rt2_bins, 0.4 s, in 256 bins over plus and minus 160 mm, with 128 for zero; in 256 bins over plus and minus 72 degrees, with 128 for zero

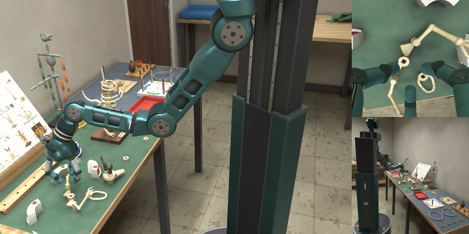R 493 -323 866, 0 0 -100, -97 23 0, 37, tips 0 -27 152, 23 13 153, -23 13 153. Base. Camera 753 608 1592, -53 -68 -50, -77 63 -4

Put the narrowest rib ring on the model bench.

0 87 91 179 129 128 132 192 128 128 128 128 128 128 128 128 128 128 128 128
